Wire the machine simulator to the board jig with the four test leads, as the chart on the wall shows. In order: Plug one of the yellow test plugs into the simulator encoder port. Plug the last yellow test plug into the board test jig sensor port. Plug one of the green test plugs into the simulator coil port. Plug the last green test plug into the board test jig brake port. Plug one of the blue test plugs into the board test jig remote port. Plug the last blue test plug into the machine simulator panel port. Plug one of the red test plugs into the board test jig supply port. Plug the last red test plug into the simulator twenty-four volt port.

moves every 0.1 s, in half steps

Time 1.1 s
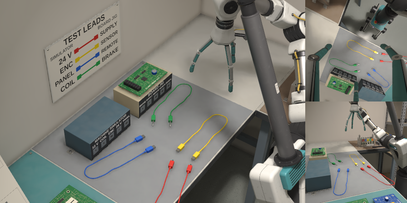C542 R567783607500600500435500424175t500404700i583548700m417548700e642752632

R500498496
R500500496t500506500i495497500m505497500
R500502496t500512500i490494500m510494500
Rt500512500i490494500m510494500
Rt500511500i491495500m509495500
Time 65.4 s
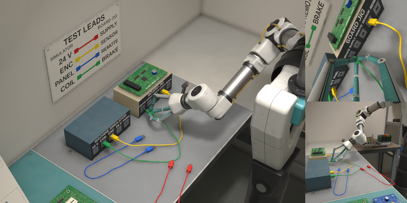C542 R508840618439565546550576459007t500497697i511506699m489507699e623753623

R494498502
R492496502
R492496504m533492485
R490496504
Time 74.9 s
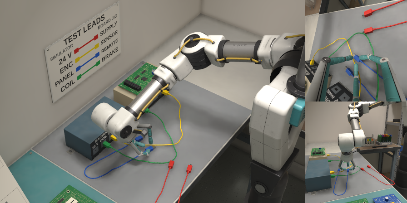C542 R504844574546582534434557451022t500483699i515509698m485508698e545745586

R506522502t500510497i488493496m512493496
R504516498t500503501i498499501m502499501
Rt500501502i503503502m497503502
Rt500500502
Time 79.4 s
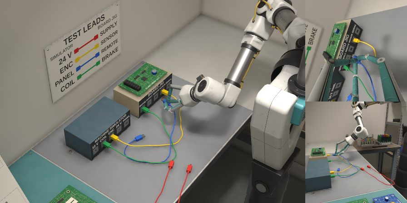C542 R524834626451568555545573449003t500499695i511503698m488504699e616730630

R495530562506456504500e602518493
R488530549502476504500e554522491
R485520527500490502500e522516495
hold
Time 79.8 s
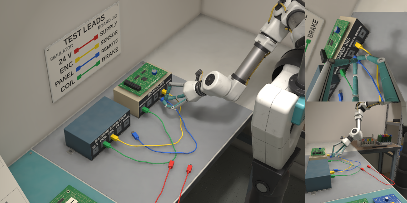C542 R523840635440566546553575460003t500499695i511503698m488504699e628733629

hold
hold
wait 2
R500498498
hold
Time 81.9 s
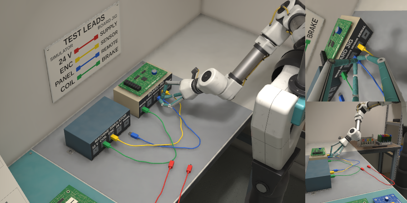C542 R519840637440566544553575460003t500500695i511504698m488504699e631737628

R490496504t500511496i473487488m528488487
R490496504
R488496507
R488496507
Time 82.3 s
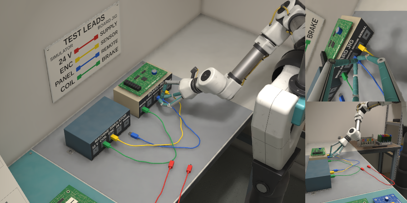C542 R518839638440566544553575460004t500501695i511504698m488505699e630737628

R488496507
R500496498
hold
hold
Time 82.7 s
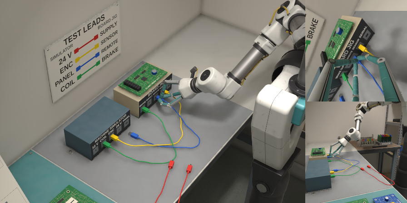C542 R518839638440566544553575460004t500501695i511504699m489505699e630737628

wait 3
R498496498t500505498i484493494m516492494
Rt500501500i498499500m502499500
R496496500t500499500i501500500m499500500
Rt500498500i501501500m499501500
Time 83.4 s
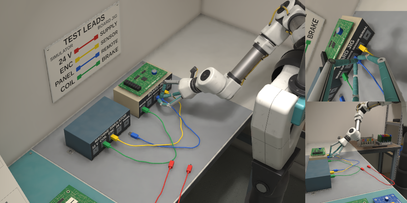C542 R518839638439566544553575460006t500500695i513504699m487505699e630737628

R500498498t500497500i501501499m499501499
R506500494502500502500t500497500i502501499m498501499
R517508485509502512500t500496501i503502500m497502500
R529516477517502521500t500493505i498502501m502501501
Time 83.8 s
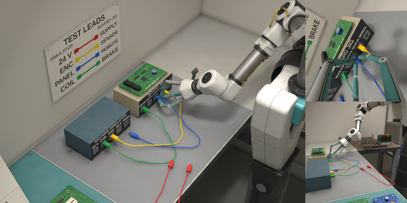C542 R519840637437563547550578462013t500496696i516506699m484507699e631738627

R533522472521502527500t500495504i496501501m504500501
R527516475521500527500t500499502
R515510481515500519500t500498500i496498500m505498500
Ri496498500m505497500
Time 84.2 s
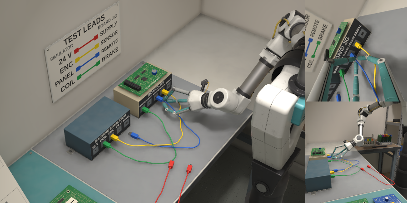C542 R523842635430548553538588471009t500490699i510506699m490506700e633747624

Ri496498500m505497500
Ri496498500m505497500
Ri496498500m505497500
Ri495498500m505497500
R498494500i494497499m506496499
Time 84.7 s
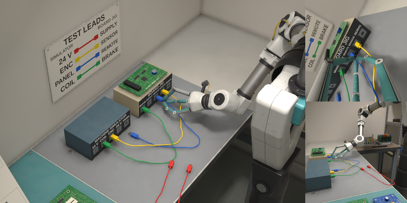C542 R523842634430547553537588472005t500489699i508503701m494503701e633747624

R494492502i493497499m507496499
R490490506i496499499m503498499
R486490509t500508497i486493494m514492493
R482490511t500520492i471485485m528484484
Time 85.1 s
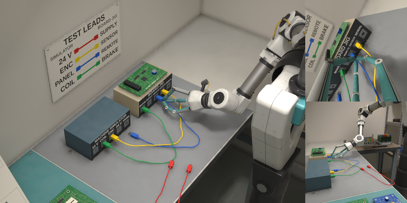C542 R523841635430547553538588471001t500493698i507502700m494502700e633747624

R479490513t500530486i458477474m542476473
R477488515t500530485i455476471m546475470
R477488517
R475488519
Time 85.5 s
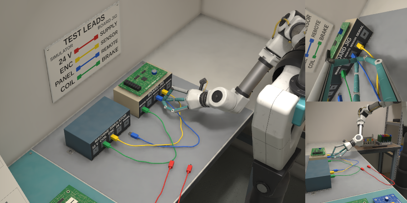C542 R521841636430548553538588471000t500498695i505502699m496504699e633747624

R473488519t500525488m543473472
R473486519
R473484519
hold
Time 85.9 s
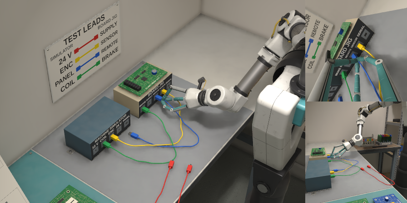C542 R520841636430549552539587470000t500501694i505504699m497507699e632746625

hold
R475486521m542470472
hold
hold
Rt500521490
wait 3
R487492513
R496496504t500520490i457474473e498500500
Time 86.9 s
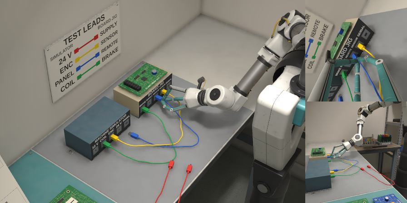C542 R520841636430549552539587470000t500502694i506505699m498507699e632746625

R502500498t500512495i468480482m530477482
R506500496t500495502i491494495m506491495
R506498496t500483505i507504500m489501500
R506494494t500488505i504504500m492500501
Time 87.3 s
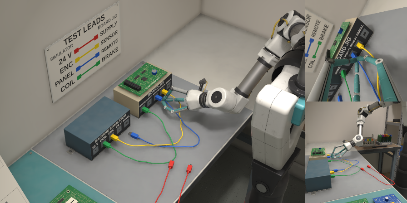C542 R521841635430547553538588471001t500495696i508503699m495505698e632747625

R503476480500500498500t500485504i508507500m487504501
R498456458498498494500t500490501i509506500m489505501
R479442433491498488500t500493500i507504500m493504500
R456442410485496481500e469474514
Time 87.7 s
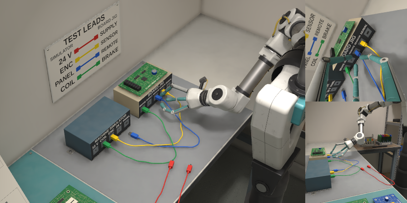C542 R521836630431550552540586470030t500478700i518511699m481510700e633745625

R437454397481494475500e437480513
R427468391481494473500e412488510
R423484392481494471500e394492505
R421494392481494471500
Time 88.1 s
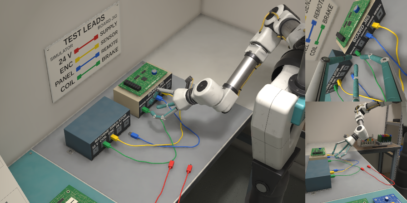C542 R509831611439566543554575462030t500478699i519511699m481510699e618742627

R421512398481494471500
R425528405481494471500
R445540431485496479500
R466542456491496486500
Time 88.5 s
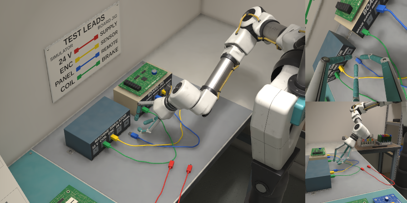C542 R497836594450580532567560457030t500478699i519511699m481510699e597743623

R487530479
hold
hold
hold
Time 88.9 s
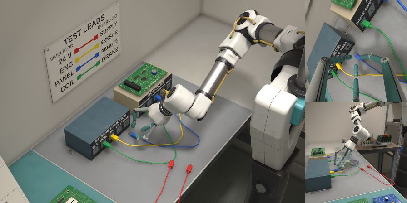C542 R495840591451582531569557456030t500478699i519511699m481510699e594745622

R494516504
R486530509
R486536511
R488530505t500503500i498499500m502499500
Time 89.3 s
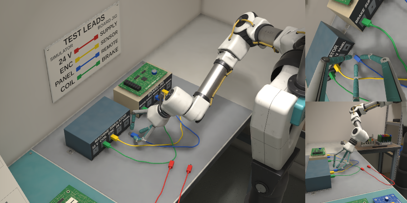C542 R493844592452582531569557456030t500478699i519511699m481510699e593747621

R494520502t500505500i496498500m504498500
R498512498t500505500m504498500
R500506498t500505500i496498500m504498500
Rt500505500i497498500m504498500
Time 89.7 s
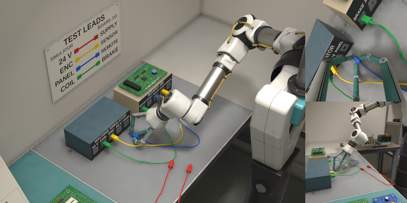C542 R493848593451582531569557456020t500484699i514509699m485508699e593749620

Rt500505500i497498500m504498500
Rt500505500i501500500m501500500
Rt500505500m500501500
Rt500507497i490494496m511494496
Rt500505497i490494497
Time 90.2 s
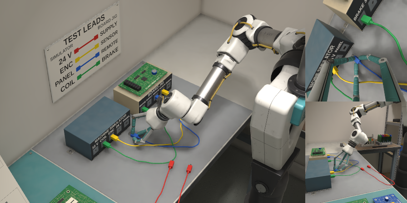C542 R492848593451582531569558456013t500491699i513507699m487507700e592749620

Rt500505498i490495497m511493496
Rt500505499i489497497m512495496
Rt500506498i487497496m513495495
Rt500507498i486496496m515494495
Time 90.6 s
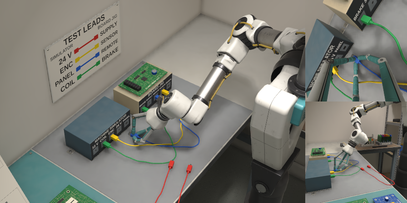C542 R493848593451582531569558456010t500492698i513506699m488505699e593749620

Rt500508497i484495495m516493494
Rt500508497i483494494m518492493
R502498498t500509497i481494493m519492492
R508482494t500509497i480493492m521491491
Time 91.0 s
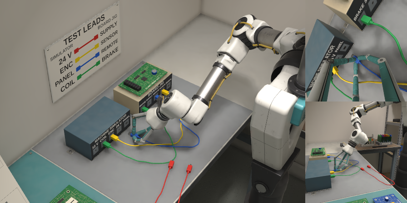C542 R493847593451582531569558457008t500494697i512505699m488505699e593749620

R514460489500502500500t500509497i478493492m523491491e509478512
R529426481504504508500t500508497i476492490m525490489e523472517
R539408478511506516500t500508497i474492489m526490488
R526444495519510525500t500509497i473491489m528489488
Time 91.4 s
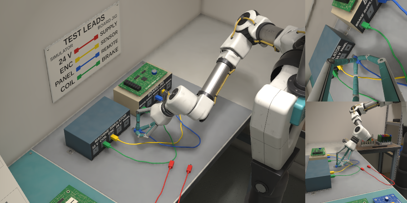C542 R497837591449579534566561457006t500496696i512505699m489505699e596745622

R501498516523514531500t500510497i471491488m529489487
R477536527519512525500i469490487m531489486
R467540528t500510496i468490486m532488485
R477524517504502506500t500503499i475494490m525492490
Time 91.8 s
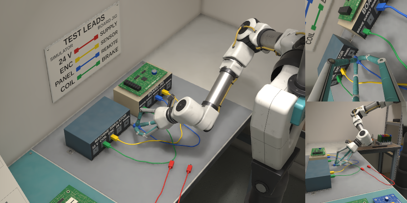C542 R494838596441566545553575460005t500498696i512506699m489505699e596752619

R488512507m524493490
R498502500m526493489
Rt500502499m527493489
Rt500502500i474494490
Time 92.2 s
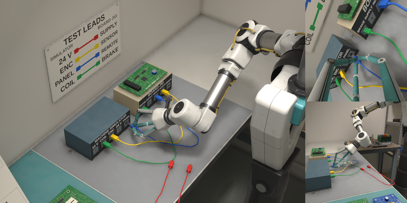C542 R493840597440566546552575460006t500497697i512506699m489505699e596753619

hold
R496496500498496496500t500502500m528493489
R492494502498492492500m528493488
R490494504498494492500i473494489
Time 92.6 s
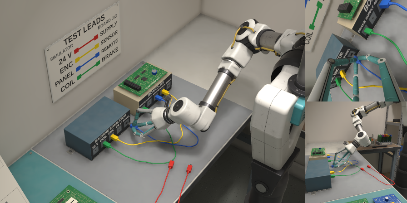C542 R492840597440567544555574461006t500496697i512506699m489505699e596752619

R492496502t500501500
R490496504m529493488
R490496504m529494488
R492498504
